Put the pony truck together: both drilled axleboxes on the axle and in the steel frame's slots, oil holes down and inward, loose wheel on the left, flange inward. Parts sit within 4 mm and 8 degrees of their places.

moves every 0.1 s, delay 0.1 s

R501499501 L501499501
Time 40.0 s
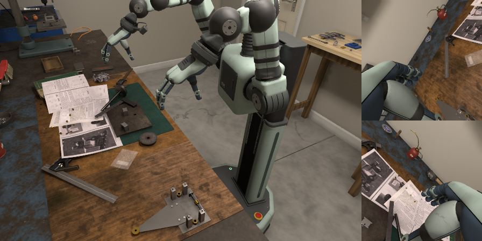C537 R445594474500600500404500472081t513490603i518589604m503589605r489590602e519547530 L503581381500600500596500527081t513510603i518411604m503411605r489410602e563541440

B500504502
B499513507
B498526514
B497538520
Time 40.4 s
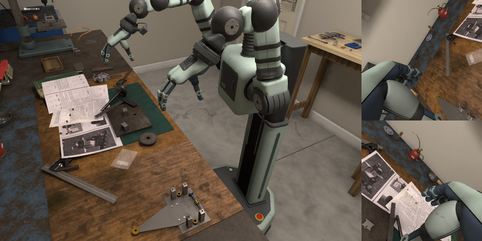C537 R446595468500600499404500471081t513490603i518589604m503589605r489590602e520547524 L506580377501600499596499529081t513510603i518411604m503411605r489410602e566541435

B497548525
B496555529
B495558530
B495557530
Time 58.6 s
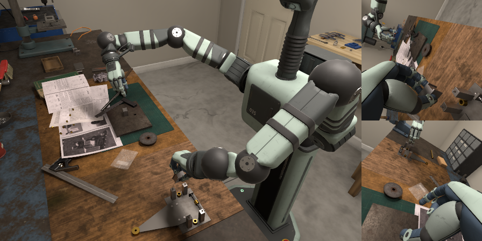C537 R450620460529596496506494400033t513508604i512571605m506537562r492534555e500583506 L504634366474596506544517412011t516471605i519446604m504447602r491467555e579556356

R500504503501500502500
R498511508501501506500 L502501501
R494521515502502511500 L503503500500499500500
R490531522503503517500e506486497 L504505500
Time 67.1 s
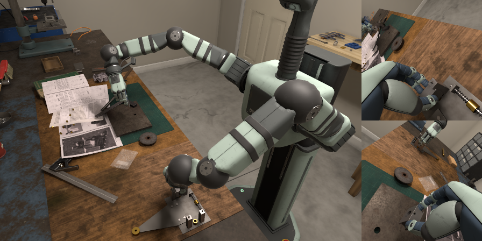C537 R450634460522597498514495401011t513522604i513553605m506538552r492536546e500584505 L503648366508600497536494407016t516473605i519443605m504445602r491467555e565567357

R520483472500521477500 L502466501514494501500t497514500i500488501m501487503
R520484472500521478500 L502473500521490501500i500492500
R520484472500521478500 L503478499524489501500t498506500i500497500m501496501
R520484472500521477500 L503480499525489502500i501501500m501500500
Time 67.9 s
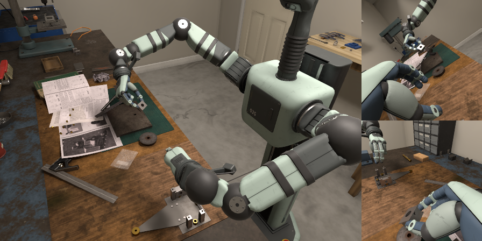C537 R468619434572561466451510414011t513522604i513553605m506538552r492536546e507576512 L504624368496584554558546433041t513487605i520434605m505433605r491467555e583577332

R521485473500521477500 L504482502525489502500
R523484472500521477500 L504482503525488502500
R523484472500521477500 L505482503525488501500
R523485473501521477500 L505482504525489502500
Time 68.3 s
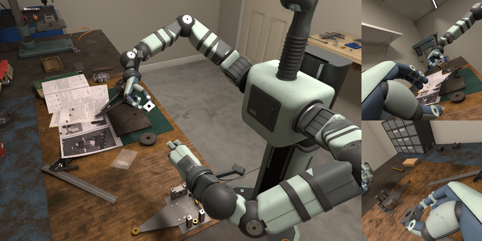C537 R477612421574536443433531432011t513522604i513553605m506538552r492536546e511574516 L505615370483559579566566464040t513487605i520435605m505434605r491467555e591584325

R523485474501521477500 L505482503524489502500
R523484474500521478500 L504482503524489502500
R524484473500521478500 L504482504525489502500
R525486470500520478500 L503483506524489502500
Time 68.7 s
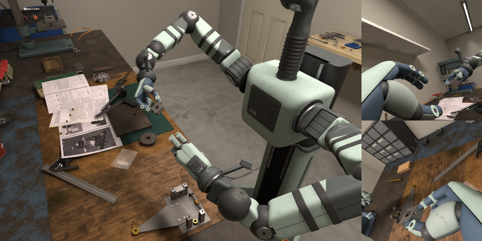C537 R485606410564515424430552451011t513522604i513553605m506538552r492536546e513572518 L506608371470532590567574496040t513487605i520435605m505434605r491467555e596588322

R525489464500516482500 L500485511521490501500
R524493461500511488500 L496488517516492501500
R519497468500505494500 L492493521509496501500
R512499479500502498500 L490497523
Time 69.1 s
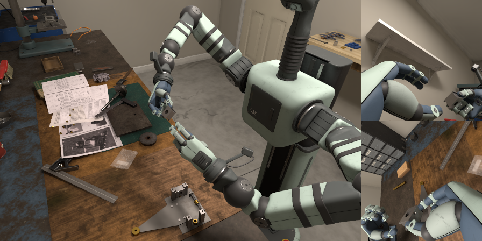C537 R495601393546501411436570468011t513522604i513553605m506538552r492536546e514564508 L504600376456501590563571530040t513487605i520435605m505434605r491467555e593593321

R505498491 L491499521
L494499516500500500500
L498500509
hold
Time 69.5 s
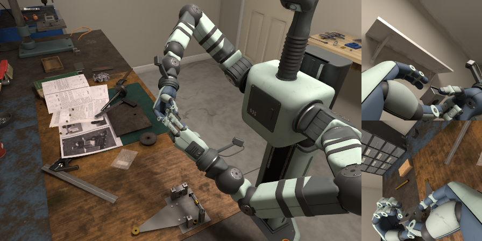C537 R497601389545501411436571469011t513522604i513553605m506538552r492536546e514563505 L501600383456500590563571531040t513487605i520435605m505434605r491467555e588593323

hold
hold
R501500501
hold
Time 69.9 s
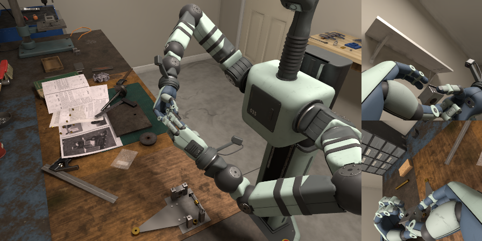C537 R497601389545501411436570469011t513522604i513553605m506538552r492536546e514563506 L500600384455500590563571531040t513487605i520435605m505434605r491467555e587593323

L500499501
hold
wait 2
Lt501485500i498508501m498509501
Lt502476498i499512499m498512498
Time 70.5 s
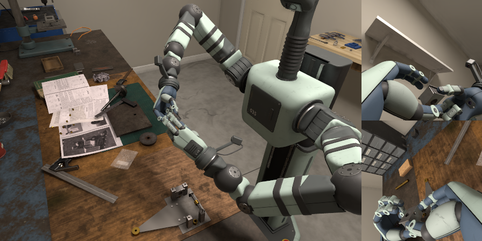C537 R497601389545501411436570469011t513522604i513553605m506538552r492536546e514563506 L500600384455500590563571531037t513485605i520436606m505436605r491467555e587593323

Lt503473495i499514497m499514495
Lt504472491i499514496m500514494
L501499501t504470487i499514495m500513494
Lt503470486m500513493
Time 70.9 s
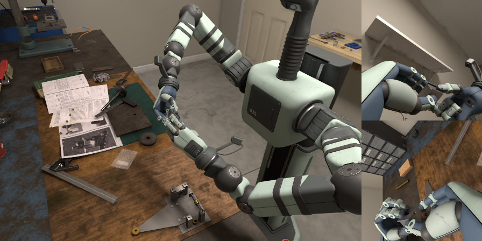C537 R497601389545500411436570469011t515522604i513553605m506538552r492536546e514563505 L500600384455500590563571531011t515470605i519445604m503447603r491467555e587593323

Lt502470485
Li498514495
R500499501500500500500
hold
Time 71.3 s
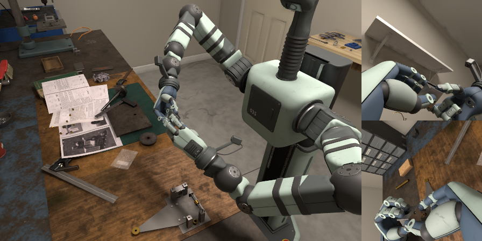C537 R497601389545500411437571469011t515522604i513553605m506538552r492536546e514563505 L500600384455500590563571531010t514469604i518445604m502447602r491467555e587593323

hold
Rt500526490i505474488
R501500502t500509498i502491498
Rt500499500i500501500
hold
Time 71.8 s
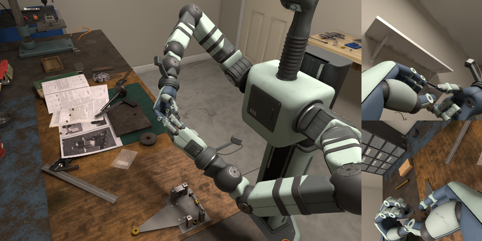C537 R497601389545500411437571469012t516522604i513554605m506538552r492536546e514563505 L500600384455500590563571531010t514468604i518445604m502447602r491467555e587593323

hold
Rt499500500i500500499
Rt499498500i500502500
Rt498494500i500507500m500499503r500499503
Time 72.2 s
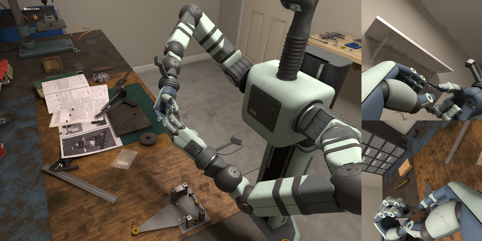C537 R497601389545501411437571469015t516519604i512556605m506538552r492536546e514563506 L500600384455500590563571531009t515467604i518445604m502447602r491467555e587593323

Rt498491500i501512500m500498506r500499504
Rt498490500i501514500m499499507r500500505
Ri500509500m499499506r500499505
Rm500500504r500499504
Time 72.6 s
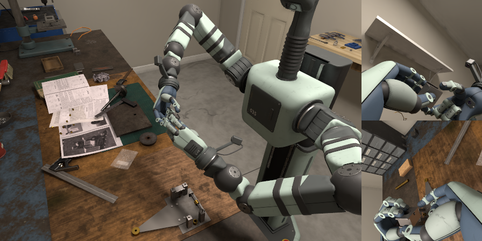C537 R497601389545500411437571469030t514510604i513569605m505536558r492535551e514563506 L500600384455500590563571531009t515467604i518444605m502447602r491467555e587593323

Rm500500503r500499504
hold
R501499502
R498499508
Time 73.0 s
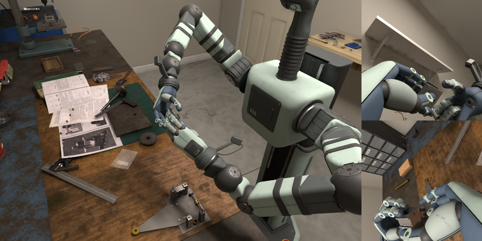C537 R497601389545500411437571469033t513508604i513571605m505536562r492534555e514563506 L500600384455500590563571531009t515467604i518444605m502447602r491467555e587593323

R494499517 L501499500
R487499531501498503500 L504499496
R480500543503495507500 L507499490499500500500
R476502550505491512500 L510503482493502500500
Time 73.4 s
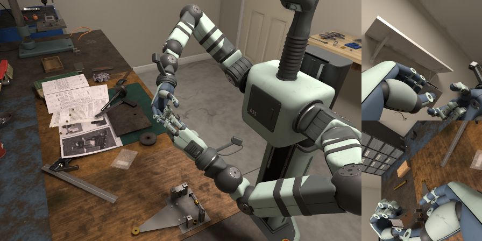C537 R494601396546502411436570469033t513508604i513571605m505536562r492534555e515565512 L501600383455500590563571531008t516467604i518444605m502447602r491467555e588593323

R475504551507488516500 L511507477485503501500
R474505549508487519500 L510510476479505502500
R475505548508486520500 L508512478476506501500
R475506548508486519500 L507513480474506501500
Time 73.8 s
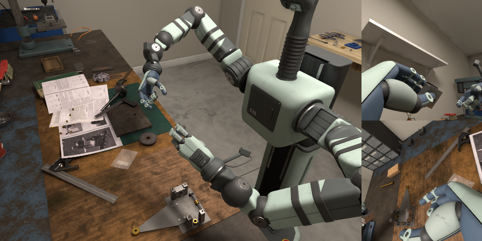C537 R482603420557524422426556463033t513508604i513571605m505536562r492534555e520569525 L505604373460521589563577510008t516467604i518444605m502447602r491467555e597589321

R474506549508486519500 L506513482473506501500
R474506549508486520500 L507512484473506501500
R475507549509486520500 L507512484474506502500
R476506549509486519500 L507513483474507502500
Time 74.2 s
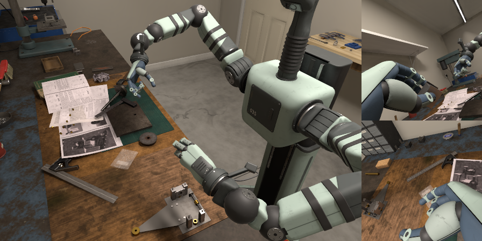C537 R472607439561546436421541454033t513508604i513571605m505536562r492534555e523568525 L507610366466550580562576479008t516467604i518444605m502447602r491467555e599584323

R477505549508486519500 L508514482474507501500
R477506549508486519500 L508513483473506501500
R476506549508486520500 L508513484473506501500
R477506549508486520500 L508513484474506501500
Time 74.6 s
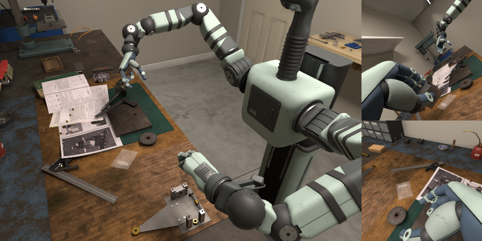C537 R460611463555572458423523440033t513508604i513571605m505536562r492534555e523565522 L511618356472579555556560442008t516467604i518444605m502447602r491467555e598573329

R477506549508486519500 L508514484474506501500
R478506548509487519500 L508514484474507502500
R478507548509487519500 L508516484474507502500
R479506548508486519500 L508523486478505501500
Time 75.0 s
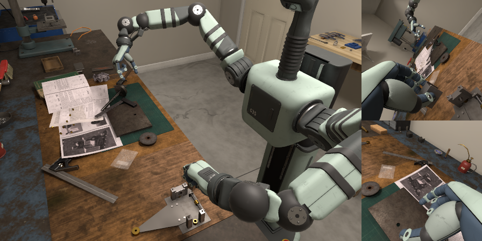C537 R449614485538590477432510428033t513508604i513571605m505536562r492534555e520566521 L514625348474594524548534419008t516467604i518444605m502447602r491467555e595563338

R479506549508486519500 L506529490484503500500
R478508548508487519500 L504525494491502500500
R478512545508487519500 L502516498
R483523537507489516500 L502508500
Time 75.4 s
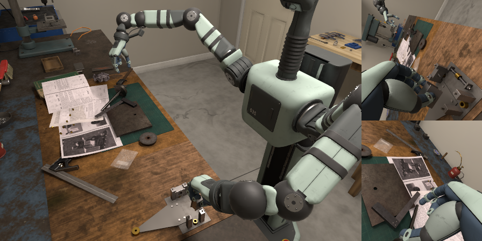C537 R438618506514599493446502416033t513508604i513571605m505536562r492534555e515574523 L516636344474596505544517412008t516467604i518444605m502447602r491467555e590561342

R489532527505492511500
R494530514502496506500
R499522504
R501511499
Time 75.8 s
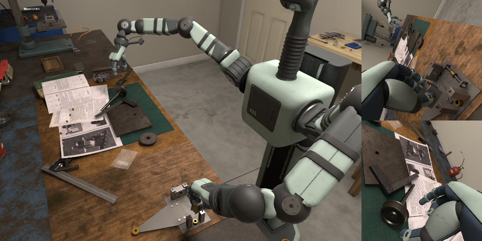C537 R432630516500600499455500411033t513508604i513571605m505536562r492534555e512581525 L516637344474596505544517412008t516467604i518444605m502447602r491467555e590561342

R502503499
hold
hold
hold
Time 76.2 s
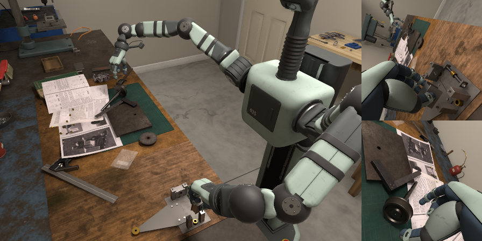C537 R433632516500600499455500411033t513508604i513571605m505536562r492534555e512581525 L516637344474596506544517412008t516467604i518444605m502447602r491467555e590561342

Rt499498501i501503501m500500504
Rt499493501i503509501m499504519
Rt500487500i505513500m499524537
Rt500485498i505512499m500544537
Rt500488498i505510498m501545524
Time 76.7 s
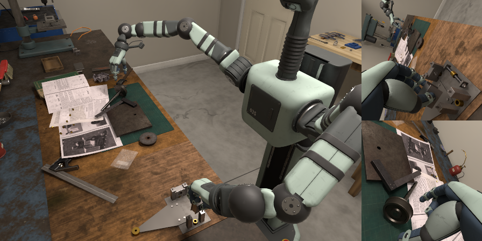C537 R433632516500600499455500411053t512498605i516582606m504546591r492534555e512581525 L516637344474596506544517412008t516467604i518444605m502447602r491467555e590561342

Rm501533507
Rm501517500
hold
Rt500502501i500498501m500497500
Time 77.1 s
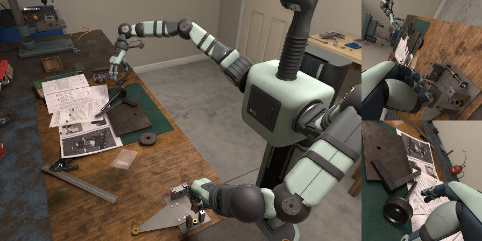C537 R433632516500600499455500411081t512489603i520589604m505587605r492534555e512581525 L516637344474596506544517412008t516467604i518444605m502447602r491467555e590561342

Rt500505501i500495501m500492500 L501501499502503501500
R502500498t500508501i500492501m500489500 L502503497504506502500
R501504492t500511501i500490500m500489500 L502505495505509503500
R500508486501500501500t501510501i500490500m500489500 L502506495505510504500
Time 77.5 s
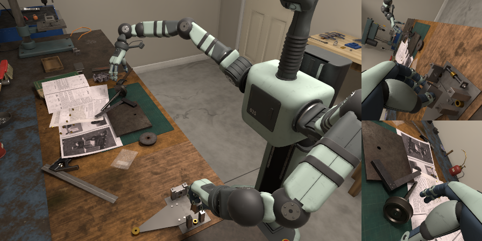C537 R433633516500600499455500411074t512494604i520582606m505580605r492534555e512580525 L516638344473596511538521410008t516467604i518444605m502447602r491467555e589566338

R500516486t501507500i500490500m500488501 L502506496506510504500
R500521489500501501500t500506499i500489500m500489500 L502505497506510503500
R501521494t500507499i500489500m500495500 L502505498505509503500
R501516498500500500500t500509500i500496500m500496500 L501504498504508502500
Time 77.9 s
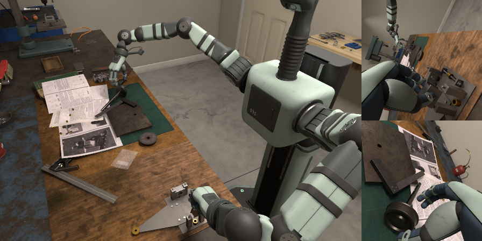C537 R432640510499600500454500411050t513505605i520569605m505566605r492534555e511580523 L516640342471593522523530407008t516467604i518444605m502447602r491467555e588576331

R501508500t500505500m500499500 L502502498503505501500
R501502500t500507500i500495500m500494499r500500499
Rt500499500i500498500m500499500r500499500
Rt500502500i500498500
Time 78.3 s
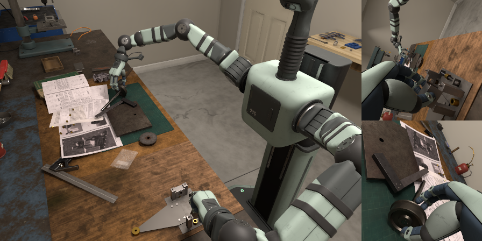C537 R432644510500600500454500411038t513513605i520564606m505562605r492534555e510581523 L516641342471592527517533407008t516467604i518444605m502447602r491467555e588580328

Rt500502500
L501500500501501502500
L501501500503501503500
Rr500501500 L502501500504501503500
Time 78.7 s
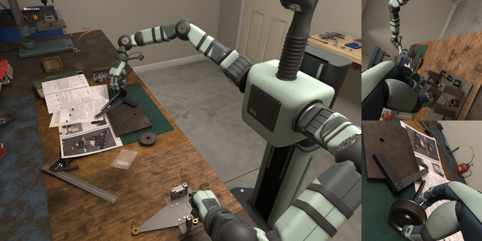C537 R432644510500600500454500411036t513514605i520564606m505563605r492533555e510581523 L516642342470591529516534407008t516467604i518444605m502447602r491467555e588581328

L502501500504502502500
hold
L501501500501500501500
L501501501
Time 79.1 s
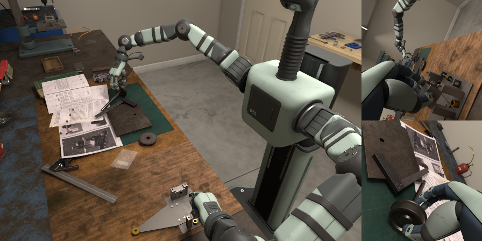C537 R432644510500600500454500411036t513515605i520564606m505563605r492534555e510581523 L516642342468589533513539409008t516467604i518444605m502447602r491467555e588584326

L501501502
hold
L501499502
L501499502497500498500
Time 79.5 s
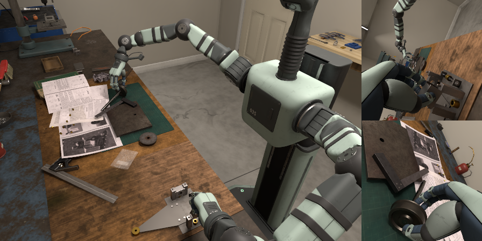C537 R432644510500600500454500411036t513515605i520564606m505563605r492534555e510581523 L515643342468589533514539409008t516467604i518444605m502447602r491467555e588584326

L501499503493500496500
L502499503492500496500
L503499503492500496500
L502500502495499493500
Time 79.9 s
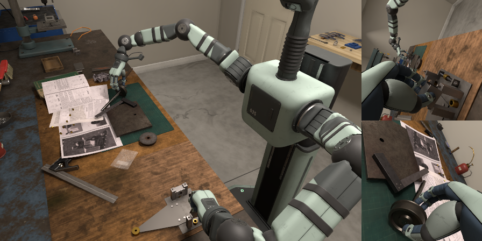C537 R432644510500600500454500411036t513515605i520564606m505563605r492534555e510581523 L516643343472593525515530406008t516466604i518444605m502447602r491467555e586577331

L501500500498499491500
L500500499502500490500
L499500499504502490500
L499500499504503492500
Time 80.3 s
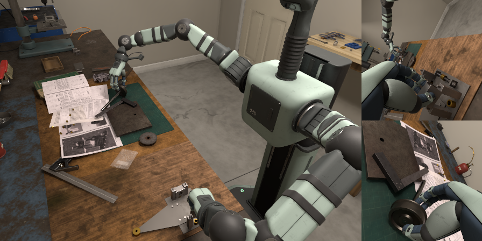C537 R432644510500600500454500411036t513515605i520564606m505563605r492534555e510581523 L515643344484596524519527406008t516466604i518444605m502447602r491467555e583581330

L500500499503504494500
L500499500502504496500
L501499500501504498500
L501499500501501499500
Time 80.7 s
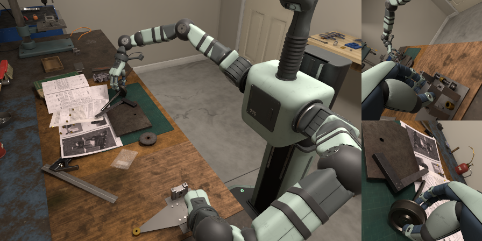C537 R432644510500600500454500411036t513515605i520564606m505563605r492534555e510581523 L515643343494596528516529406008t516466604i518444605m502447602r491467555e581588328

L501501499501498498500
L501502499501496499500
L501502500500497500500
L501502499499498501500
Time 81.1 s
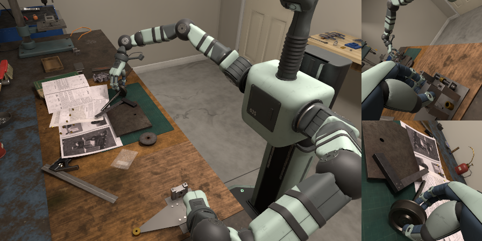C537 R432644510500600500454500411036t513515605i520564606m505563605r492534555e510581523 L514643343495595529519530406008t517466604i518444605m502447602r491467555e581588328

L501502499499498502500
hold
hold
hold
